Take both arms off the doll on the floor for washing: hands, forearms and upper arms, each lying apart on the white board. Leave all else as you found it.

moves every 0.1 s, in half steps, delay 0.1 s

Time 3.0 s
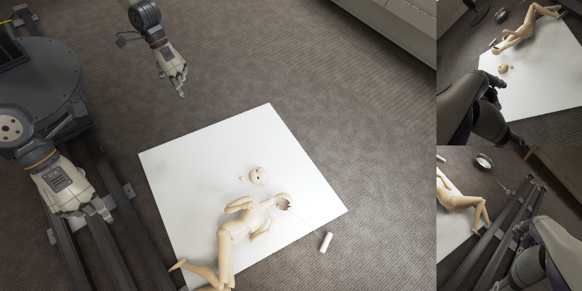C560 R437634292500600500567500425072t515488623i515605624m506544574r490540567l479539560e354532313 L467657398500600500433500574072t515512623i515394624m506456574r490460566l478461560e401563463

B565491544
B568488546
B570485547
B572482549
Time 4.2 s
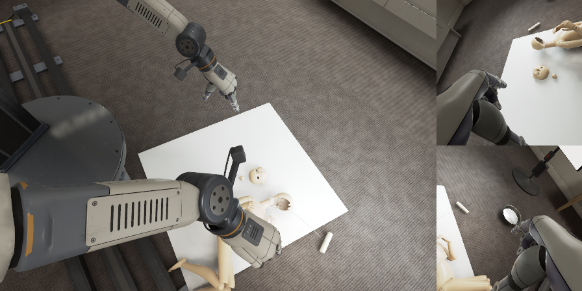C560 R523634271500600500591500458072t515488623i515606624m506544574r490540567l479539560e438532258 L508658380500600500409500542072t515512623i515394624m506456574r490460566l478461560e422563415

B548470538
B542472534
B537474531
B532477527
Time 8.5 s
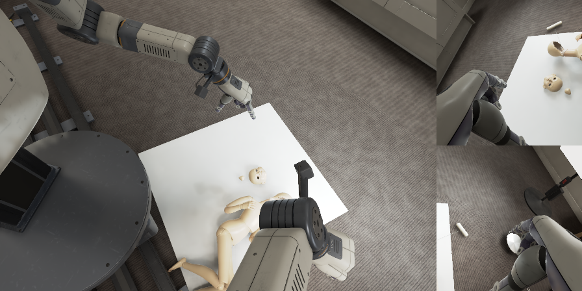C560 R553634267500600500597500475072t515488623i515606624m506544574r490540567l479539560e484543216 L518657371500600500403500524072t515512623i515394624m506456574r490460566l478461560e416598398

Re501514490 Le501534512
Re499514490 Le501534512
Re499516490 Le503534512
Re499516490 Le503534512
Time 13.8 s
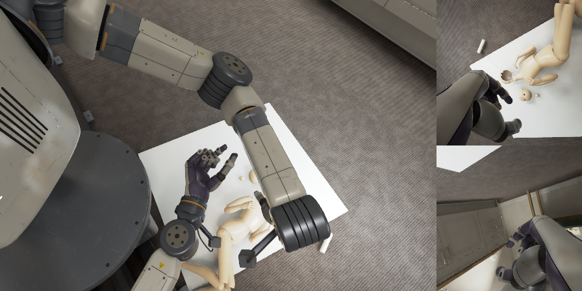C560 R508630319572468562458552575021t515521624i515572626m506543574r490540566l479539560e443621201 L530644294471563572442428539016t515475624i515432625m506457574r490460566l479461560e505597347

R503526472522526548500 L500500500
R499530472522524548500
R495532470520524548500
R491538469520524548500
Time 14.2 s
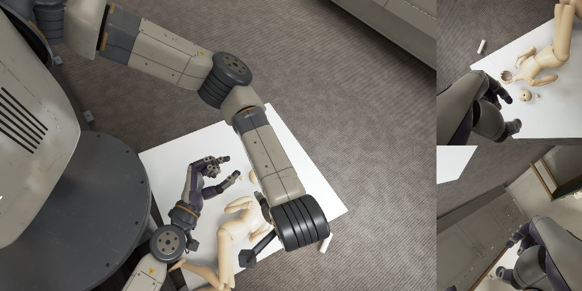C560 R510636312589488544460524588021t515521624i515572626m506543574r490540566l479539560e437624200 L530644294471563572442428539016t515475624i515432625m506457574r490460566l479461560e505598347

R487540471520524548500
R483544471521524550500
R481546472518522549500
R480544474516520545500
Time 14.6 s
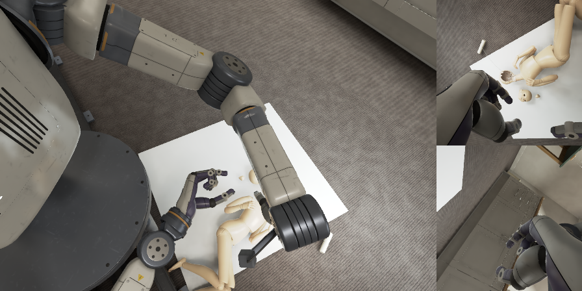C560 R507646306595516528471499596021t515521624i515572626m506543574r490540566l479539560e430625198 L530644294471563572442428539016t515475624i515432625m506457574r490460566l479461560e505598347

R478540478516518541500
R480530484511514531500
R485520487508508521500
R493510495503504510500
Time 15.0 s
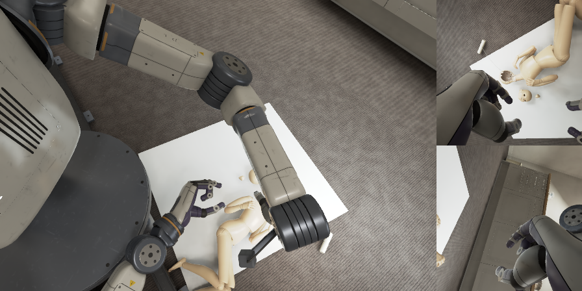C560 R503654301590537520485484598021t515521624i515572626m506543574r490540566l479539560e425626196 L530644294471563572442428539016t515475624i515432625m506457574r490460566l479461560e505598347

R498504498
R500500500500500500500
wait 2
R500502500 L500504500
R500512500e504510500 L500512500e500512500
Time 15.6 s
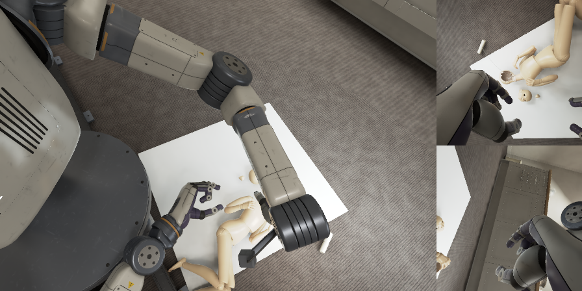C560 R502655300589540520486482597021t515521624i515572626m506543574r490540566l479539560e424626196 L530644294471563572442428539016t515475624i515432625m506457574r490460566l479461560e505598347

R500526502e506526499 L500526500e500526500
R500540500e504540500 L500540500e500540500
R500548500e498546502 L500548500e500546500
R500556500e492550505 L500556500e498550500
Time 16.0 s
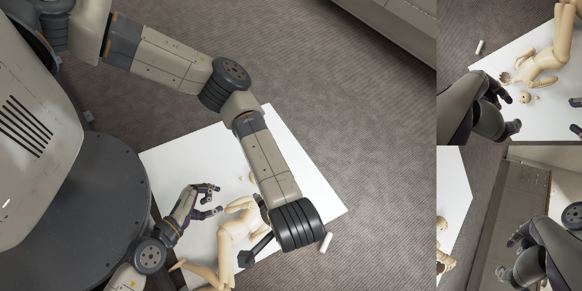C560 R502660301590540520486482597021t515521624i515572626m506543574r490540566l479539560e425631196 L530649294471563572442428539016t515475624i515432625m506457574r490460566l479461560e505602347

R500552500e496548504 L500552500e498546500
R500544500e498544502 L500546500e500544500
R500540500e500542500 L500540500e500542500
R500542500e500544500 L500542500e500542500
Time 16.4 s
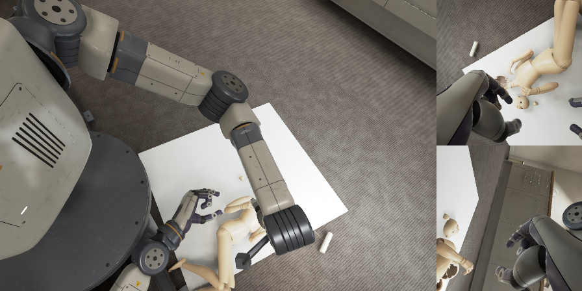C560 R502670300590540520486482597021t515521624i515572626m506543574r490540566l479539560e424640196 L530659294471563572442428539016t515475624i515432625m506457574r490460566l479461560e505612347

R500544500e502544500 L500544500e500544500
R500544500e502544500 L500544500e500544500
R500544500e500544500 L500544500e500544500
R500544500e500544500 L500544500e500544500
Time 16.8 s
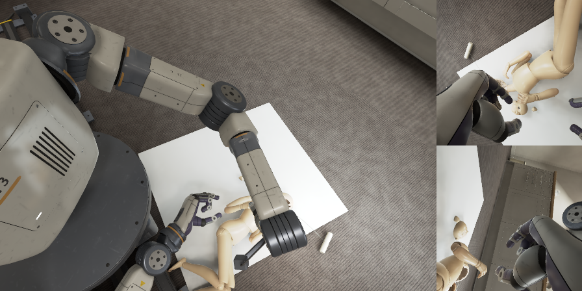C560 R502679301590540520486482597021t515521624i515572626m506543574r490540566l479539560e424649196 L530668294471563572442428539016t515475624i515432625m506457574r490460566l479461560e505621347

R500542500e502544500 L500542500e500544500
R500542500e502544500 L500542500e500544500
R500540500e504542498 L500538500e500542502
R500532500e508538495 L500532500e502538502
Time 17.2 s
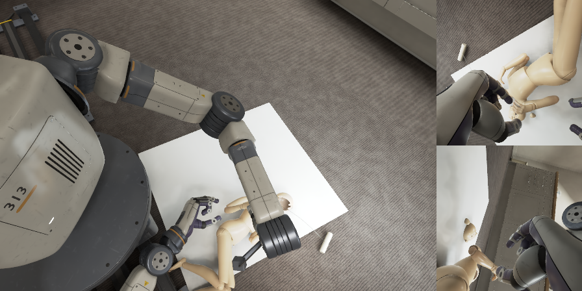C560 R502688301590540520486482597021t515521624i515572626m506543574r490540566l479539560e424658196 L530677294471563572442428539016t515475624i515432625m506457574r490460566l479461560e505630347

R500516500e508522495 L500516500e502524502
Re504508498
hold
hold
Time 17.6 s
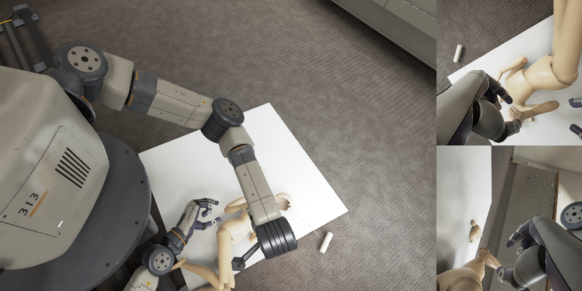C560 R502692301590540520486482597021t515521624i515572626m506543574r490540566l479539560e425663196 L530681294471563572442428539016t515475624i515432625m506457574r490460566l479461560e505635347

R520512504 L493516513500502500500e502496518
R539520508 L488530527e503494534
R547524510500500502500 L487534533500502500500e502492542
R543522508 L487530531e503490536
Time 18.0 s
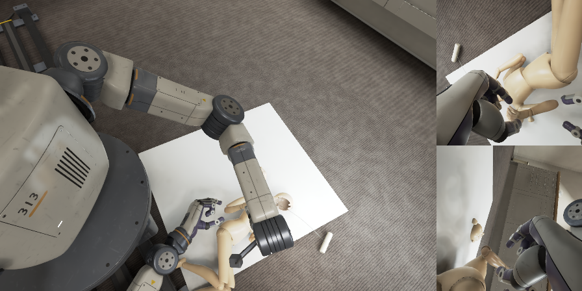C560 R506694301590540520486482597021t515521624i515572626m506543574r490540566l479539560e427664198 L528684297472563572442428540016t515475624i515432625m506457574r490460566l479461560e506634351

R537518509 L488526527e501494530
R531514507 L490522523
R518508502500502500500 L493512513
hold
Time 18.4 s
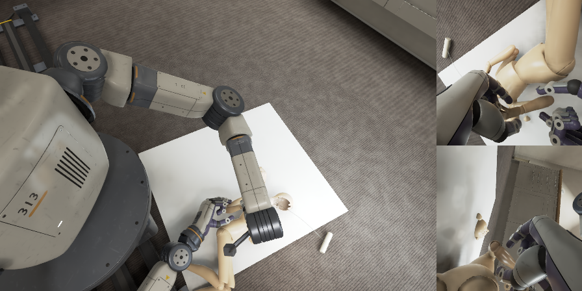C560 R514698303589541520486482597021t515521624i515572626m506543574r490540566l479539560e432665202 L526689303472563572443429540016t515475624i515432625m506457574r490460566l479461560e506633357

hold
hold
Rt500505500i500493499 Lt500494500i500504500
hold
Rt500505500i500494500 Lt500494500i500505500
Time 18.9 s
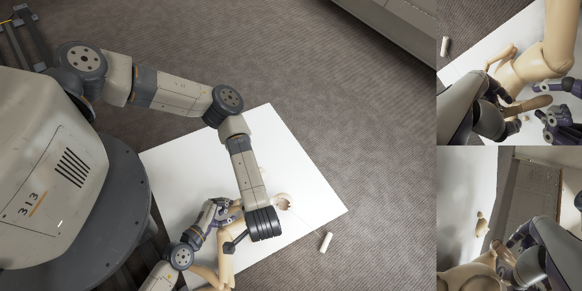C560 R515698303589541519487482598020t515522624i515570626m506543574r490540566l479539560e432665203 L526690303472563572443429540014t515474624i515432625m506457574r490460566l479461560e505634357

Rt500504500i500496500 Lt500496500i500505500
Rt500504500i500496500 Lt500496500i500505500
Rt500504500i500495500 Lt500496500i501505500
Rt500504500i499500500 Lt500501500i501505500
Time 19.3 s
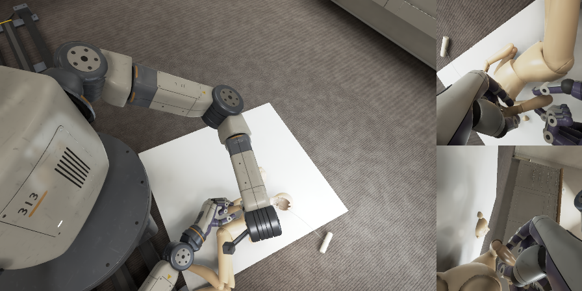C560 R514698303589541519487482598010t515528624i515564625m506543574r490540566l479539560e432665203 L526690303472563572443429540005t515468625i515439625m506457574r490460566l479461560e505634357

Rt500504500i500501500 Lt500501500
Rt500505499i501492498 Lt502486496i502512496m500500499r500500499l500500499
Rt502517494i504478492m500500498r500501498l500500498 Lt503473490i504523489m500500497r500500497l500500497
Rt503528487i506467485m500500497r500500497l501500497 Lt504465483i506532482
Rt504532485i507465483m500500497 Lm500500497r500500497l501500497
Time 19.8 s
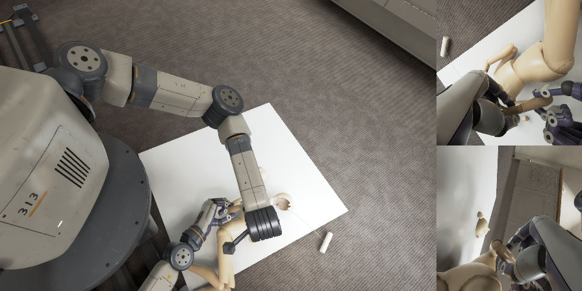C560 R514698303589541519487482598006t515532624i515562626m506543574r490540565l479539559e432665203 L526690303472563572443429540001t515466624i516443625m506456573r490460565l479461558e505634357

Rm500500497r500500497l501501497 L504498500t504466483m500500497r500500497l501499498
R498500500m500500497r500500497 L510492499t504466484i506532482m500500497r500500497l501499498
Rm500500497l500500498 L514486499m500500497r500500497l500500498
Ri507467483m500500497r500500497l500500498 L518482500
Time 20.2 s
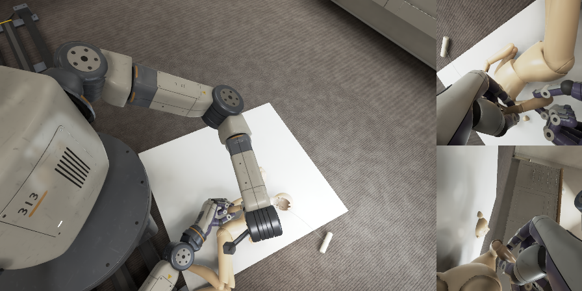C560 R515698303589540519487482598005t514532624i515561625m506544570r491540561l479540555e432665203 L526690303472563572443428540000t515465624i517443625m506456569r490460561l479460555e505634357

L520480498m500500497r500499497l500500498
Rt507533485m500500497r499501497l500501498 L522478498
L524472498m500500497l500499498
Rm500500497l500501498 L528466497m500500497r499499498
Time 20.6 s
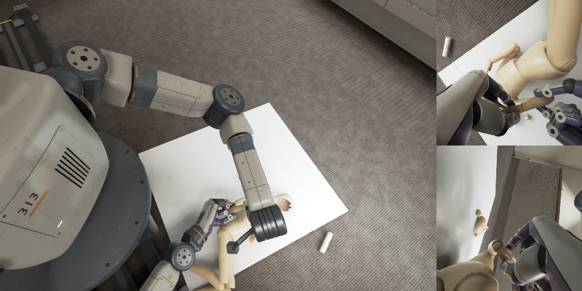C560 R516697303590540519487482598005t512532624i515560625m507544566r490540558l479540553e432665203 L528688303471563572444428540000t517465624i517443625m506456566r491459558l479460553e506632357

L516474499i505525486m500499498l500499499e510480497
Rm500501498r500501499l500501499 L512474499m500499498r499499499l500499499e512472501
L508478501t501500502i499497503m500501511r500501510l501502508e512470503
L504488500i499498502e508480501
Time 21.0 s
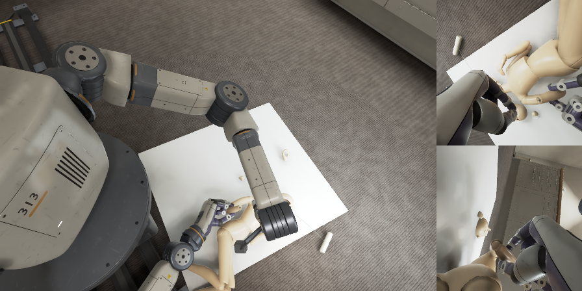C560 R515698303589541519487482598005t515532624i515561625m507544563r490541557l478541551e432665203 L532681303472563572443429540000t514458622i517450623m507455563r490458556l478459551e508628356

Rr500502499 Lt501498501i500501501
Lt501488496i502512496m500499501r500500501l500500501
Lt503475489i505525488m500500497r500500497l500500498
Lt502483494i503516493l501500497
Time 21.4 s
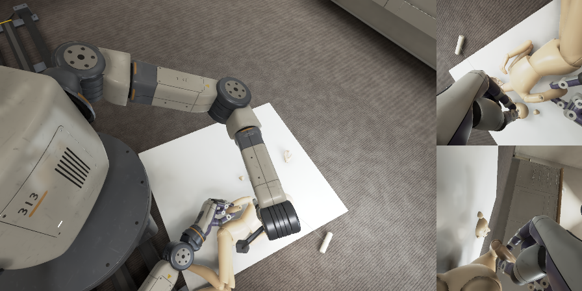C560 R515698303589541519487482598006t515532624i515561625m507545563r490543556l478542551e432665203 L533680303472563572443429540000t515459624i516448626m507457574r490459566l479461559e509625356

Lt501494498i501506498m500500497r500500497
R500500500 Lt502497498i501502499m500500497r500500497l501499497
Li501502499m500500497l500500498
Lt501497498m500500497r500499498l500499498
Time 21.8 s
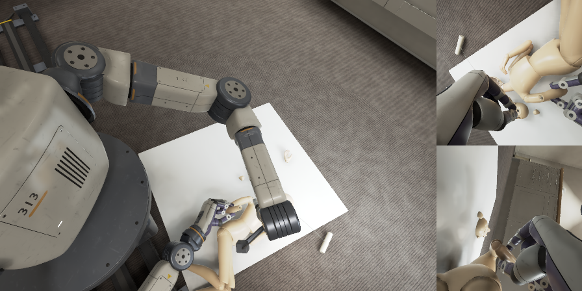C560 R515698303589541519487482598006t515532624i515561625m507545563r490543556l478542551e432665203 L533680303472563572443429540000t514459624i517448626m507457570r490460562l479461556e509625356

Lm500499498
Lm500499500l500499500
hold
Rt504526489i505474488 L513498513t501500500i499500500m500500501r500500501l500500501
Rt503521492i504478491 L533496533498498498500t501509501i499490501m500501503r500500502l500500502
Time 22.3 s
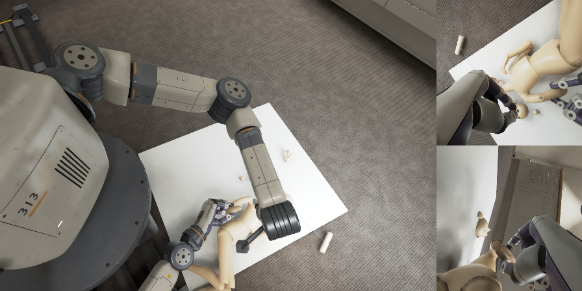C560 R515698303589541519487482598006t515532624i515561625m507545563r490543556l478542551e432665203 L533680303472563572443429540000t514459623i517448625m507456568r490459560l479460554e509625356

Rt502517494i503482493 L547496554491492493500t500518501i498481501m500500505r500501505
Rt502515496i502485495 L550500564483484486500t500519500i499481500m500500506r500501505
Rt502513497i502487496 L550506568478480480500m500500503r500501503l500500502
Rt502512497i502488496 L551508570476478478500i499495500m500500502r500500502
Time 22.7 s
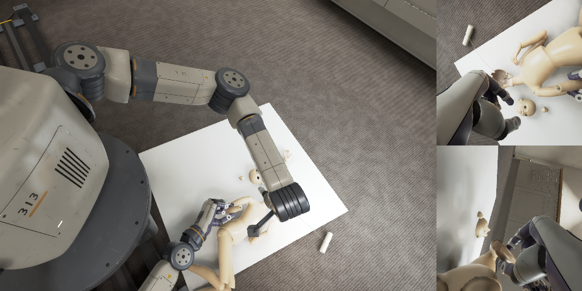C560 R515698303589541519487482598007t515531624i515561625m507545563r490543556l478542551e432665203 L541680312471569567437434541015t515474624i516432626m507456573r490460565l478460556e508624365

Rt502511497i502489497 L547512570476478480500t500501500i499498500l500500502
Rt501510497 L545514570476478480500
Rt501509497i501490497 L545516570476476478500i500501500l500501501e465498576
L545518572476476478500e463496574
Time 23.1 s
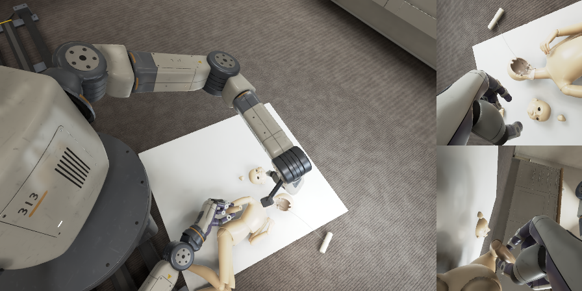C560 R515698303589541519487482598007t516531624i516562626m507545563r490543556l478542551e432665203 L551682325473582550422451539023t515480624i515426626m507456574r490460566l478460558e503625382

Ri501490497 L543522570476478478500e460500566
Rt500508498 L541522571476478478500i500501499e457502562
Ri501491497 L541524571476478478500l501500501e457500556
L541526571476478478500
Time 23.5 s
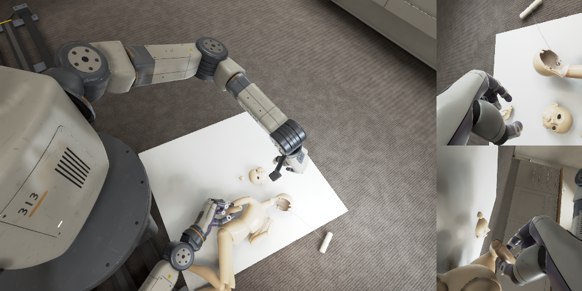C560 R515698303589541519487482598007t516531624i515561626m507545563r490543556l478542551e432665203 L560687339480593531410470532022t515479624i515427626m507456574r490460566l478461559e495624396

L538530569476478478500
L536532569474476478500
L536538567476478480500
L536542565478480482500
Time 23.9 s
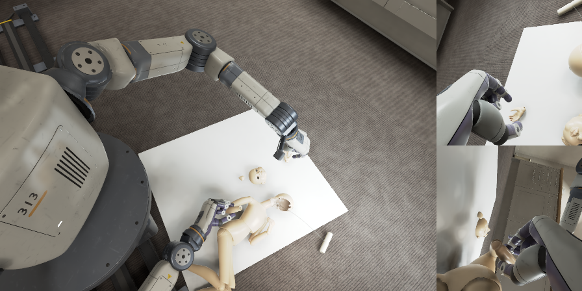C560 R515698303589541519487482598007t516530624i515561625m507545563r490543556l478542551e432665203 L568693352491599512403489521022t515479624i515428625m507456575r490460567l479461560e487625405

L534546559485486485500
L528546548
L519534528498498496500
hold
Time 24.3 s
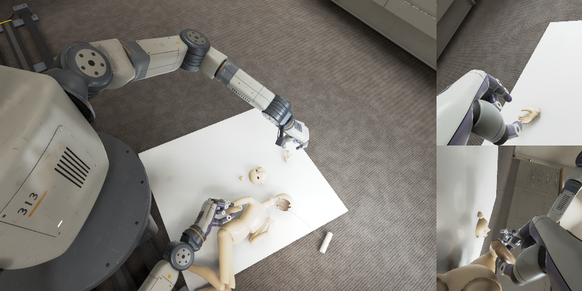C560 R515698303589541519487482598007t516530624i515561625m507545563r490543556l478542551e432665203 L575702364500600500401500511022t515479624i515428625m507456575r490460567l479461560e483628407

L502504504
hold
hold
hold
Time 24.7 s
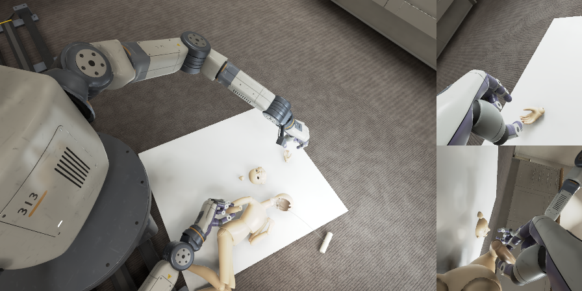C560 R515698303589541519487482598007t516530624i515561625m507545563r490543556l478542551e432665203 L577704366500600500401500511022t515479624i515428625m507456575r490460567l479461560e483629406

Lt500504501i500494501
Lt500514502i499483502
Lt500524501i500473500
Lt501525499i501475498
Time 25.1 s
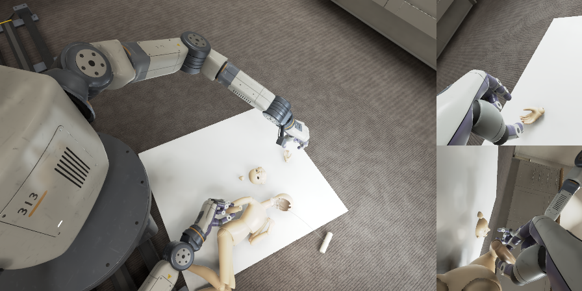C560 R515698303589541519487482598007t516530624i515561625m507545563r490543556l478542551e432665203 L577704366500600500401500511031t515484625i515420627m507456575r490460567l479461560e483629406

Lt500519497i501484497
hold
hold
hold
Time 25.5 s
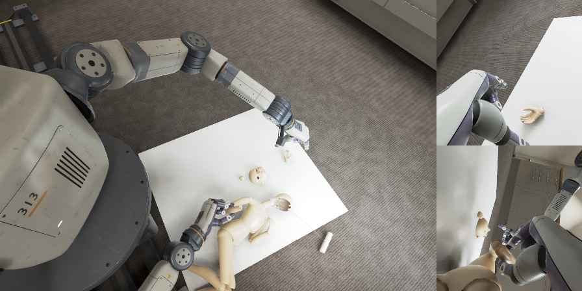C560 R515698303589541519487482598007t516530624i515561625m507545563r490543556l478542551e432665203 L576704366500600500401500511070t515510624i515395624m507456575r490460567l479461560e483629406

hold
hold
hold
L500504498504500500500t501488502i500512502
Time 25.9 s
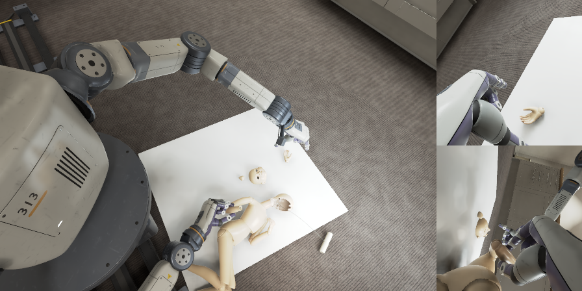C560 R515698303589541519487482598007t516530624i515561626m507545563r490543556l478542551e432665203 L576704366500600500401500511072t515512623i515394624m507456575r490460567l479461560e483629406

L500510496510498499500t501484500i500517499
L499516492516498499500t500486498i500515497
L499518490520498498500t500490493i500513487
L499520490522500498500t500489485i500512484
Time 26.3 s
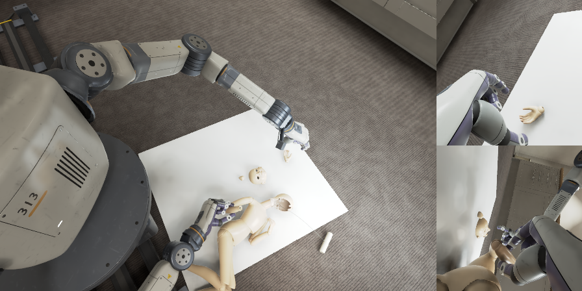C560 R515698303589541519487482598007t516530624i515561626m507545563r490543556l478542551e432665203 L576706365501600506401500510048t516497624i515411623m507456575r490460567l479461560e484630404

L499524490524500500500t501490486i501510488
L499524490524498498500t501490489i501502494
L499524488524498498500t500496496i500502499e517514470
L499522490522498498500t500495498i500502499r500500499
